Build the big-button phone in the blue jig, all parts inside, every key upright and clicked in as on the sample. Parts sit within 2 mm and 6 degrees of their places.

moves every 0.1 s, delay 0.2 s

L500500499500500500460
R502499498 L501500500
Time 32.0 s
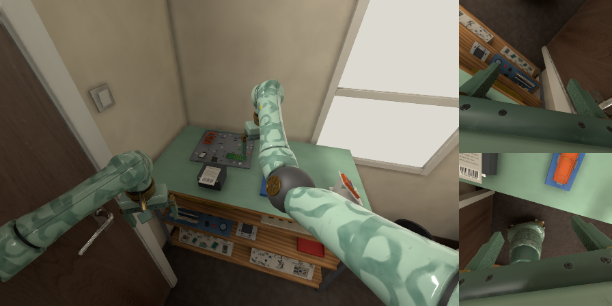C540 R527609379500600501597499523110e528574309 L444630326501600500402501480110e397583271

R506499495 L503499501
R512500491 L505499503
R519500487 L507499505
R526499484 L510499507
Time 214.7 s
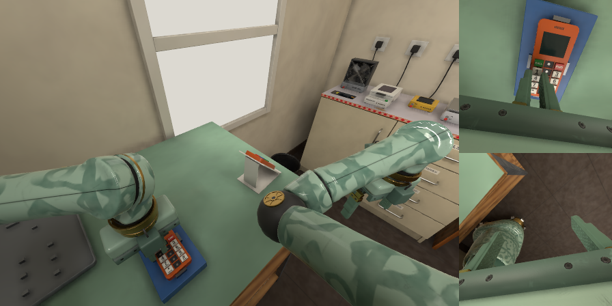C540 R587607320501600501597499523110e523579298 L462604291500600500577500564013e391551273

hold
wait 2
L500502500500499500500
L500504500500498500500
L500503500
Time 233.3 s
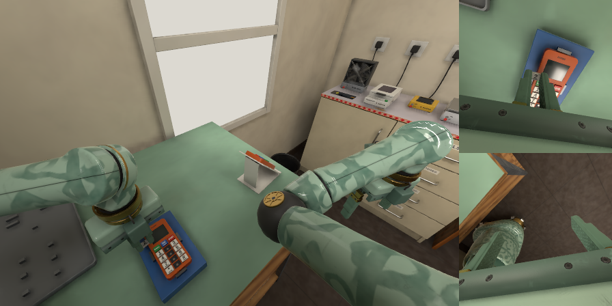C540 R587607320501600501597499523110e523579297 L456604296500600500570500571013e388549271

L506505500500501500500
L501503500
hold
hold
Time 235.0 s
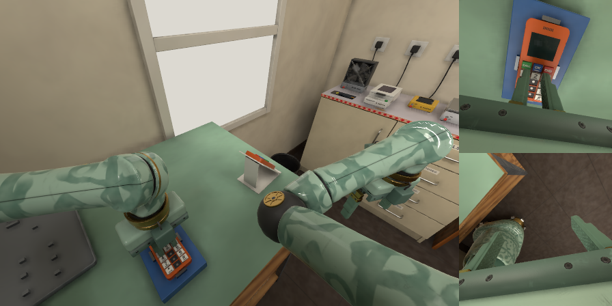C540 R587607320501600501597499523110e523579297 L464607295500600500574500567019e394551276

hold
L500502500
L500504500
L500506499
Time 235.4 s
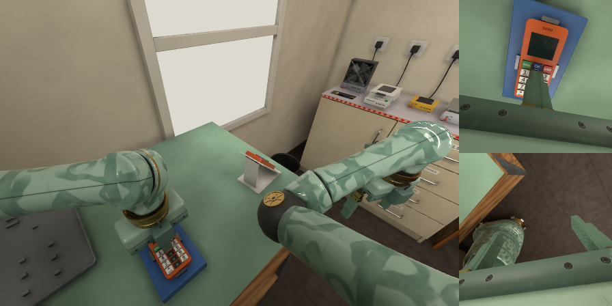C540 R587607320501600501597499523110e523579297 L464606296500600500574500567000e394551276

L500507499
L500507499
hold
L500503499
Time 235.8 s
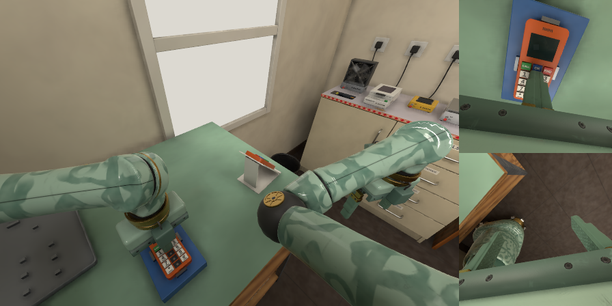C540 R587607320501600501597499523110e523579298 L464607296500600500574500567000e394552276

L500501499
L500500499
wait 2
L499496499
L496492500500497500500
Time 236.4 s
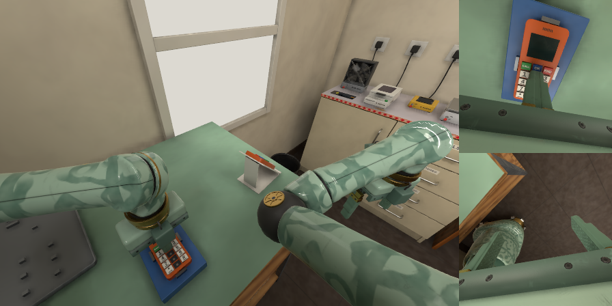C540 R587607320501600501597499523110e523579297 L464607296500600500574500567000e394551276

L486493502500487500500
L475498504500477500500
L461500506500466499500
L449500508500457500527
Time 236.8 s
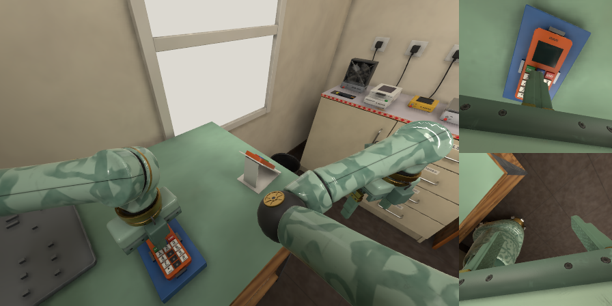C540 R587607320501600501597499523110e523579297 L460605296500600500564500577000e392549274

L443499509500453500500
L443499509500453500500
L442499509500453501500
L443499508500454501500
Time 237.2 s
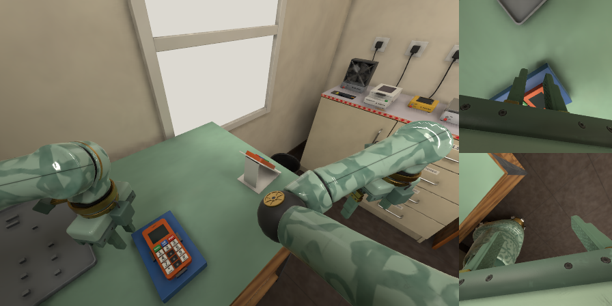C540 R587607320501600501597499523110e523579298 L438605301501600500504500600027e379546262

L442500508500453501500
L443499509500453500500
L443499509500453500500
L442500509500453501500
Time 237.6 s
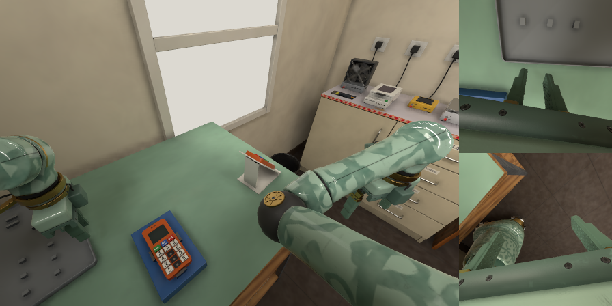C540 R587607320501600501597499523110e523579298 L412605305501600500437501578027e370543248

L443500509500454501500
L443499509500453501500
L443499509500453501500
L442499509501453501500
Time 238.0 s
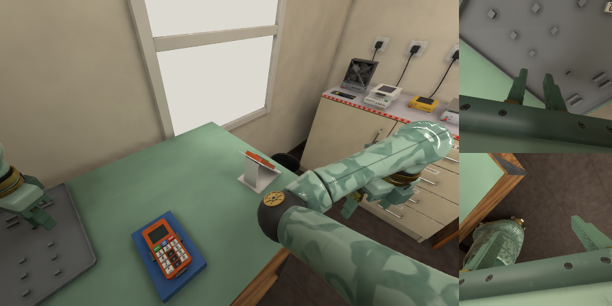C540 R587607320501600501597499523110e523579298 L387605309501600499401501516027e366542240

L442500510501453501500
L444500510500454501500
L448501509500456500500
L455503508500460501500
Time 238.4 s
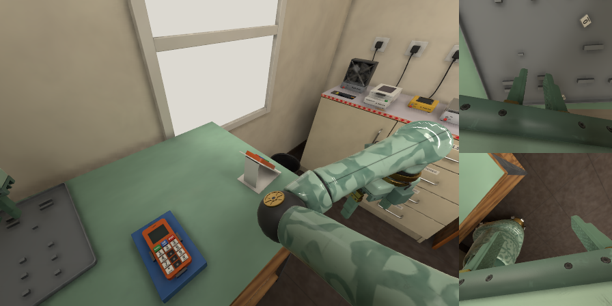C540 R587607320501600501597499523110e523579298 L361605314500600500416500446027e367542241

L466509506500468501500
L477516504501478501500
L488516503501489501500
L497510502500497501500
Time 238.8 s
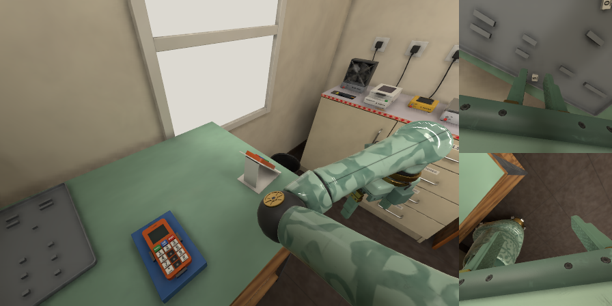C540 R587607320501600501597499523110e523579297 L343608317501600499457500410027e371544250

L501504502500500501500
L501501500
hold
hold
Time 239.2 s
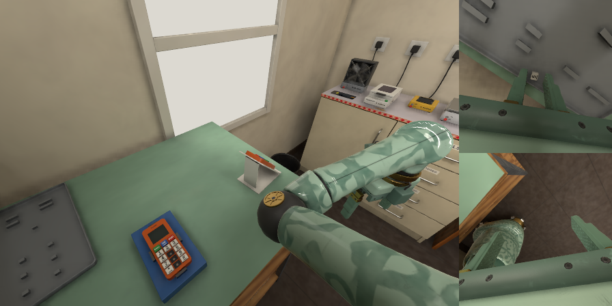C540 R587607320501600501597499523110e523579297 L341612317500600500463500407027e373546253

L500504500500500500491
L500507500
L501507500
L501505500
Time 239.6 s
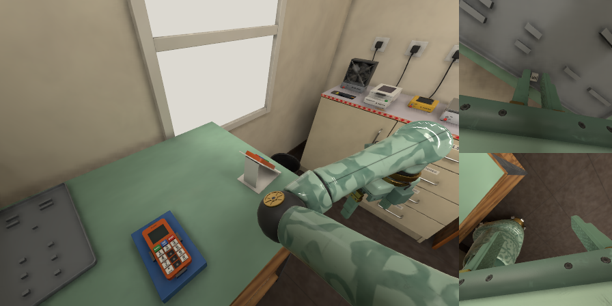C540 R587607320501600501597499523110e523579297 L341614317500600499463500407018e373547253

L500503499
L500501499500500500482
hold
hold
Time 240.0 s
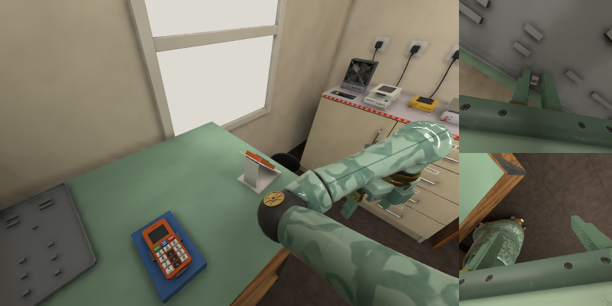C540 R587607320501600501597499523110e523579297 L341616317500600499463500407011e373548254

hold
L500498500
L501490500
L503481499500503500500
L507474498500511500500e494484491
L514473497500521500500
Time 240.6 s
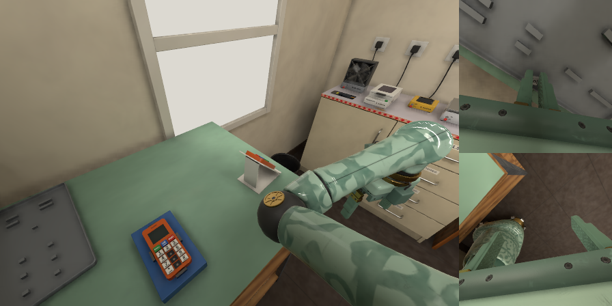C540 R587607320501600501597499523110e523579297 L341613317500600499462500407010e373547253

L523482495500534500500
L531493494500543500500
L538498493500547500500
L543499493499549499500
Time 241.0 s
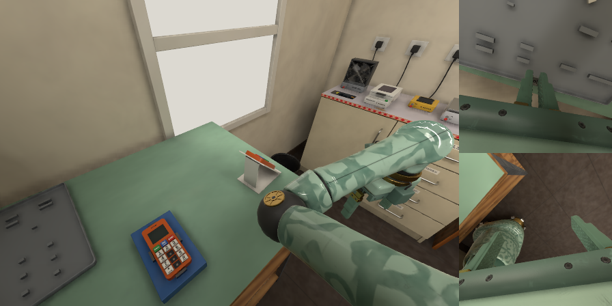C540 R587607320501600501597499523110e523578298 L350604315499600500423499436010e368542245

L544500492499548499500
L545500492499549500500e497500492
L545500492499549500500e498499494
L545500493499548499500
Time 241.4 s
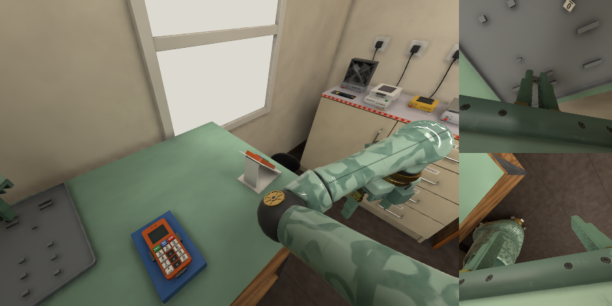C540 R587607320501600501597499523110e523578298 L367604312499600500400499495010e366543240

L545500493499549499500
L546499492500549499500
L546500492500549500500
L545500492500549500500
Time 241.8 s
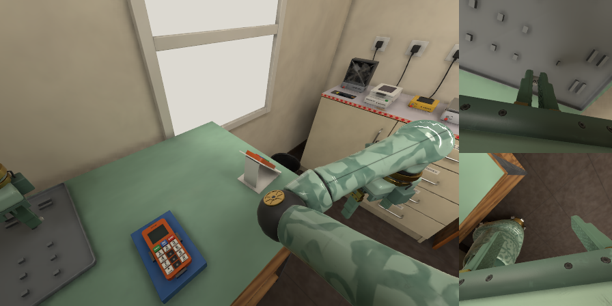C540 R587607320501600501597499523110e523578298 L387603309499600500423499564010e366543239

L545500492499549500500
L545500492499548500500
L545500493500548499500
L544500492500548499500
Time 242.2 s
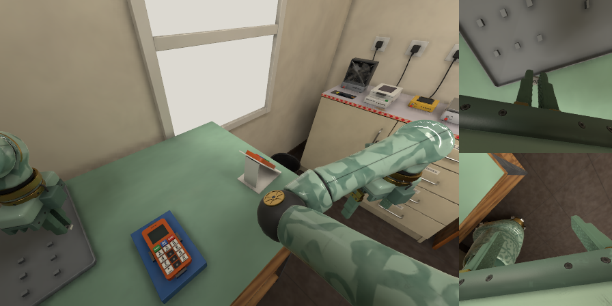C540 R587607320501600501597499523110e523578298 L406603305499600500488499599010e367545243

L545499492500548500500e512503521
L545499492500548500500
L545499492500548500500
L544500492499548500500
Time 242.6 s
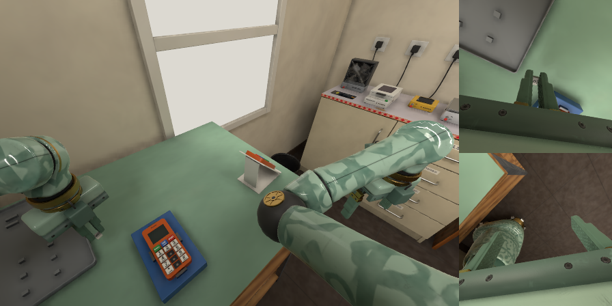C540 R587607320501600501597499523110e523579297 L428604301500600501566500575010e373548254

L544500492499548500500
L544500492500547499500
L543500492500547499500
L541500493500547500500
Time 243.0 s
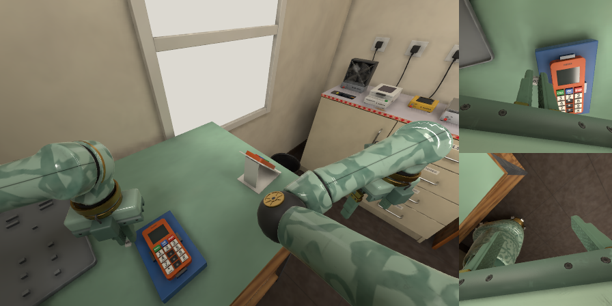C540 R587607320501600501597499523110e523579297 L446604298500600500598500520010e380551263

L536499494500547500500
L530499494500544500500
L522500495500534499500
L516501497500525499500
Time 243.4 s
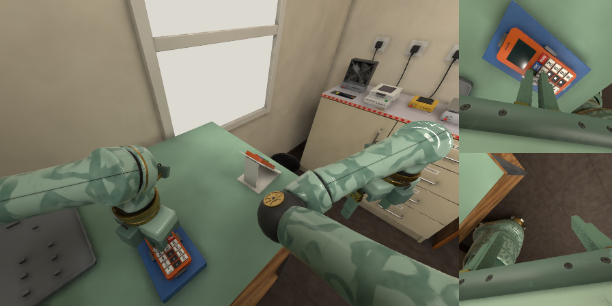C540 R587608320501600501597499523110e523579297 L462604295500600500587500450010e392555273

L509503498500514500500
L503504499500506500500
L500503499
hold
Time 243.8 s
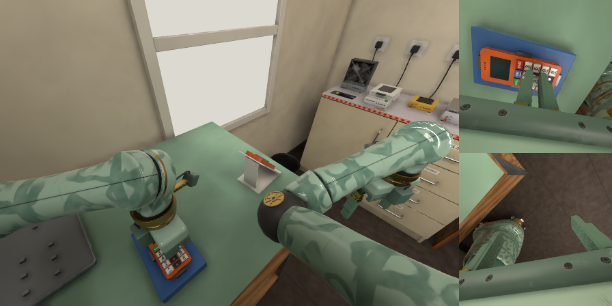C540 R587607320501600501597499523110e523579297 L468605294500600499566499425010e398559277

hold
hold
L500502500
L500504500500501500500
L500503500
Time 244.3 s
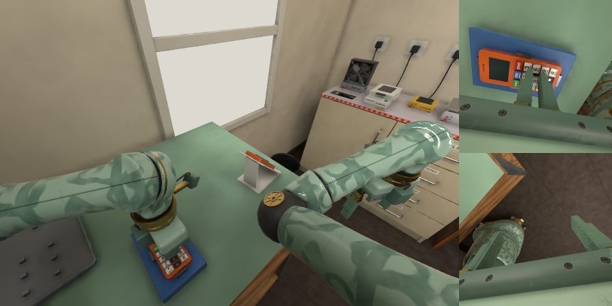C540 R587607320501600501597499523110e523579297 L468605294501600499566499425010e398560276

L500502500
hold
L500500499500500500510
L500499500500500500506
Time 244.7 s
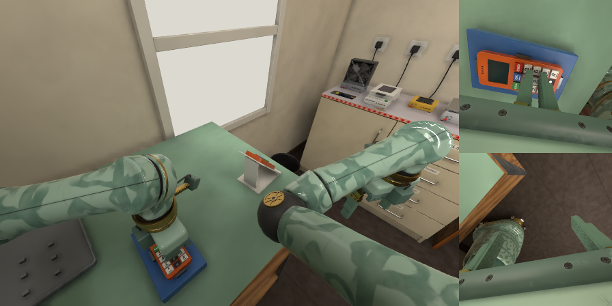C540 R587607320501600501597499523110e523579297 L468607294501600499565499424010e398561276

hold
L500497499
L500495499501500500484
L498496497
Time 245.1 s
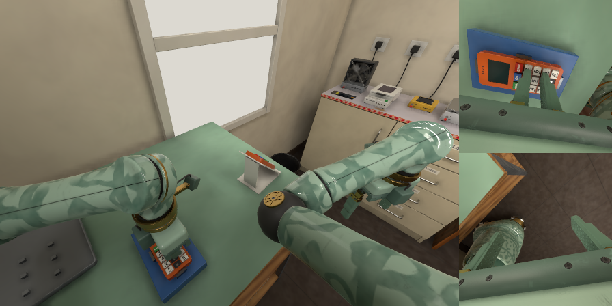C540 R587607320501600501597499523110e523579297 L468607294501600499565499424016e398561276

L496499495
L496502496
L498504498
L500506500
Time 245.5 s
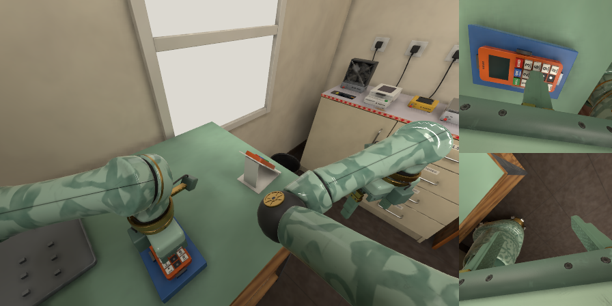C540 R587607320501600501597499523110e523579297 L467606293501600500565500424000e397560276

L501507500e502510499
hold
hold
L500503500
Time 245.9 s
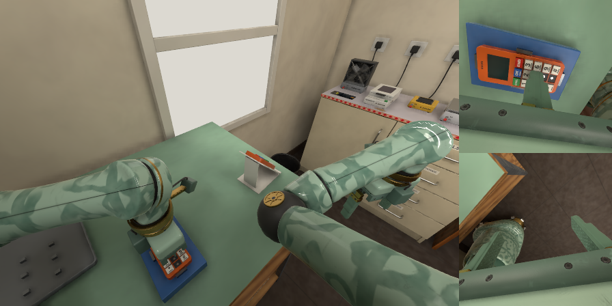C540 R587607320501600501597499523110e523579298 L467607293501600500565500424000e397562275

L500501500
hold
L501500500
hold
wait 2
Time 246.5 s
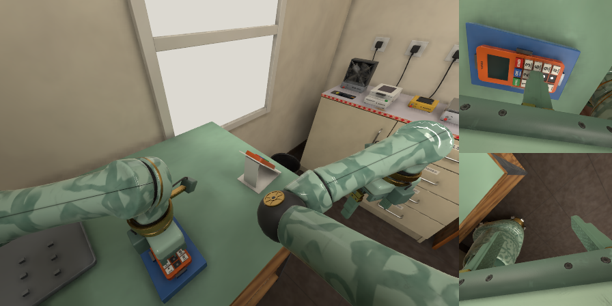C540 R587607320501600501597499523110e523579298 L467607293501600500565500424000e397562275

L499496500
L496492499500499500500
L485494497500496500500
L472498494500492500500
L457499492500487500500
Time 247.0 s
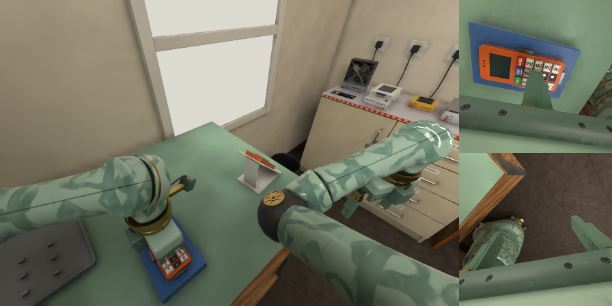C540 R587607320501600501597499523110e523578297 L466605293500600500566500424000e396560275

L446499490500483500527
L441500489499479500500
L439500488499476500500
L440500487500474501500
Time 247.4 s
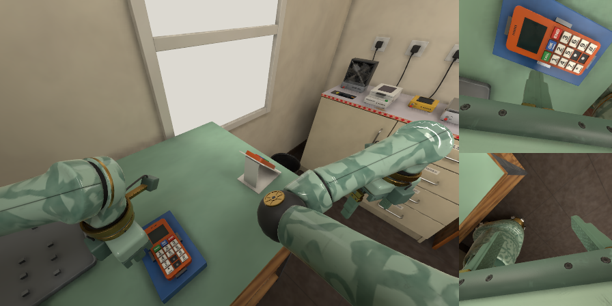C540 R587607320501600501597499523110e523578298 L449605290501600500578500438010e381558262

L439499486500473501500
L439499486499473500500
L439500486499473500500
L441500485500473501500
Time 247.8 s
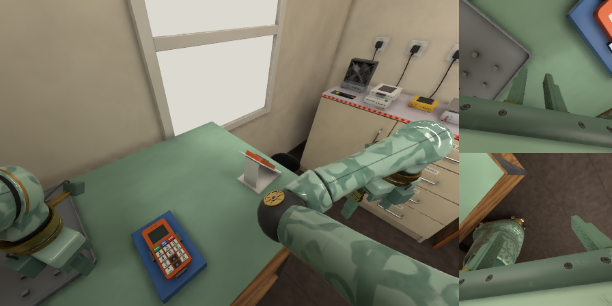C540 R587607320501600501597499523110e523578298 L422605285501600500596499472027e366554238

L440499484500473501500
L440499483500475501500
L442500484500478501500
L445501484500482500500
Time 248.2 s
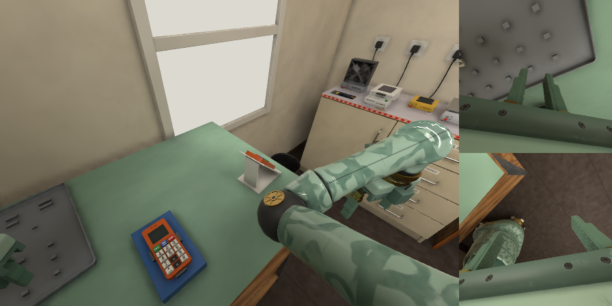C540 R587607320501600501597499523110e523578298 L395605279501600500599499514027e361548214

L451503485500485500500
L463510489500489501500
L476516493500493501500
L488515496
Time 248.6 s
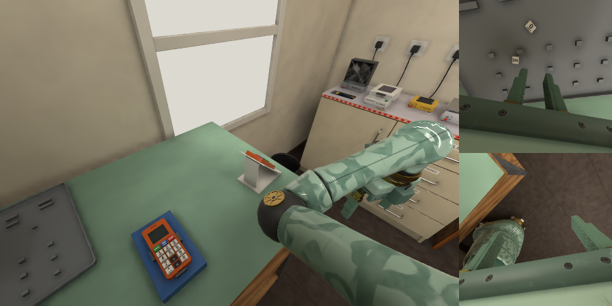C540 R587607320501600501597499523110e523579298 L371606272501600500591499542027e362542200

L496510498
L500505499
hold
hold
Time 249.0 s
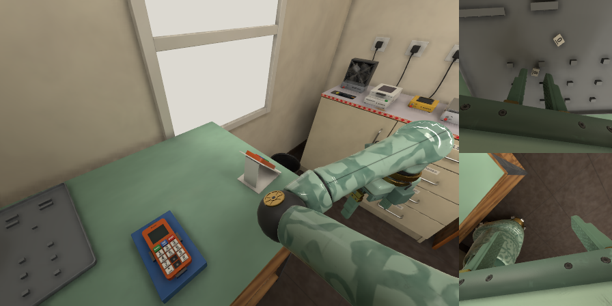C540 R587607320501600501597499523110e523579298 L364612270501600500588499548027e362542199

hold
L500503500500499500491
L500507500
L500508500
L500505500
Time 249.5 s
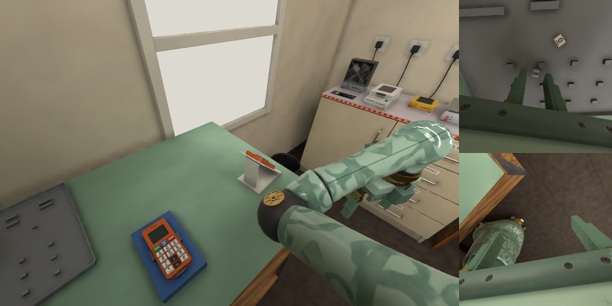C540 R587607320501600501597499523110e523579298 L364613270501600500588500548019e362542199

L501502499
L501501499500500500482
hold
hold
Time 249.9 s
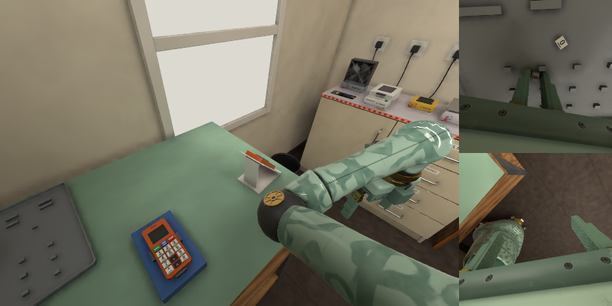C540 R587607320501600501597499523110e523579298 L364615270501600500588499548018e362543200

L500499500
L500498500
L501490500
L504481500500499500500
L513475504500495500500
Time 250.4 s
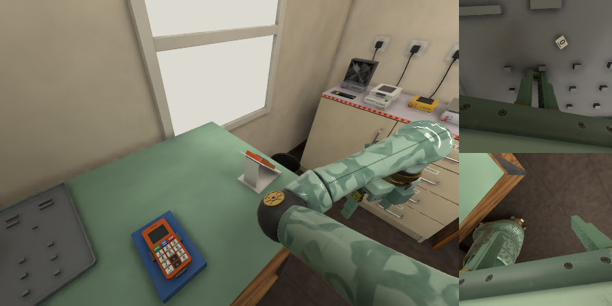C540 R587607320501600501597499523110e523579298 L364615270501600500588500548010e362543200

L525474508500490500500
L539483513500483500500
L551493517500477500500
L558499518500472500500
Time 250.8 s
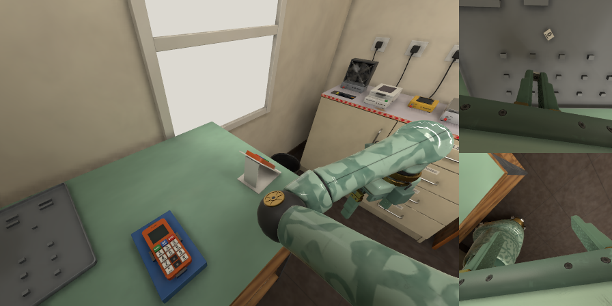C540 R587607320501600501597499523110e523579298 L370605272500600500583500555010e362542200

L560500517500469499500e500514541
L561500515500467499500e502513544
L561499514500466499500e506512549
L562500513500466499500e510509553
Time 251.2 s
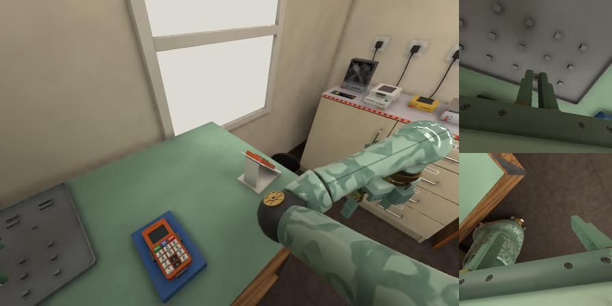C540 R587607320501600501597499523110e523579298 L394604279500600500555500583010e361548214

L562500513500466500500
L561499511500467500500
L561499509500467499500
L563500508500467499500
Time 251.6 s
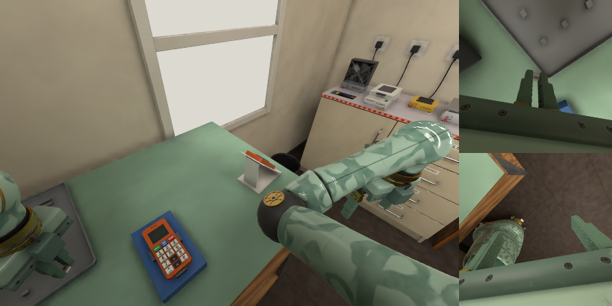C540 R587607320501600501597499523110e523579297 L421604285499600500507500600010e366552238

L562500508500468499500
L560499506501472499500
L554499504501477499500
L543499503500482498500
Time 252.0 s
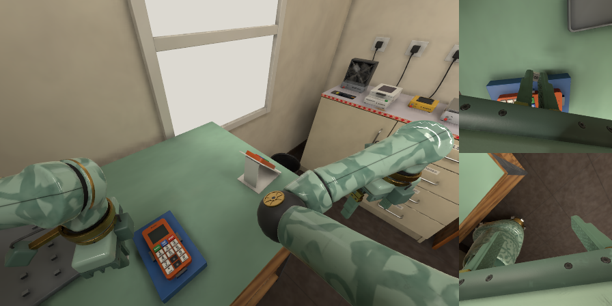C540 R587607320501600501597499523110e523579297 L449604289499600499459500591010e381549264

L530500502500488498500
L516503501500493499500
L506504500
L502503500500499499500
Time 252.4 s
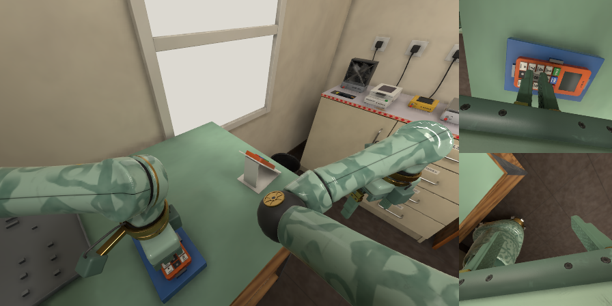C540 R587607320501600501597499523110e523579297 L467604290499600499436500577010e396546277

hold
hold
hold
L499501499
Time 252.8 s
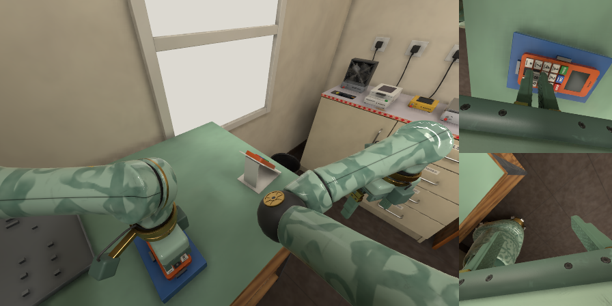C540 R587607320501600501597499523110e523579298 L469605290500600499434501575010e397547278

L499503499500501500500
L500503499
L500502500
L500501500
L500500500500500500510
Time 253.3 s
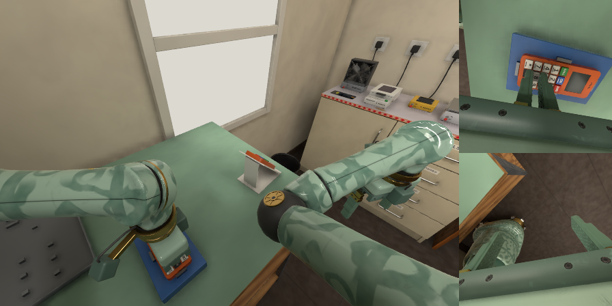C540 R587607320501600501597499523110e523579298 L469606290500600499435501576010e397548278

L500500499500500500506
hold
hold
L500499500
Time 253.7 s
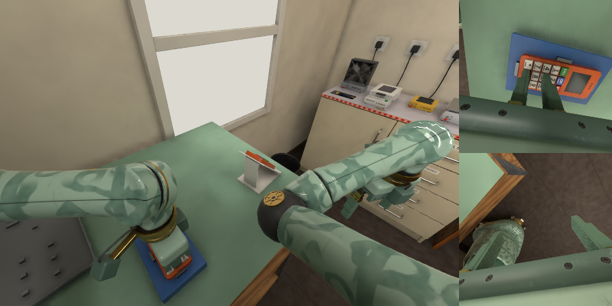C540 R587607320501600501597499523110e523579298 L469607290500600499435501576017e397548278

L500497500
L500495499e500500500
L500496499
hold
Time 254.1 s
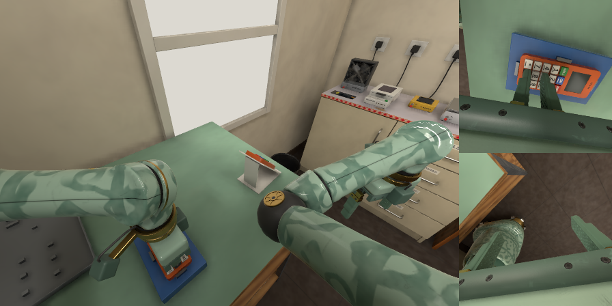C540 R587607320501600501597499523110e523579298 L469606290500600499435501576016e397548278

hold
L500500500500500500484
hold
L501499499
hold
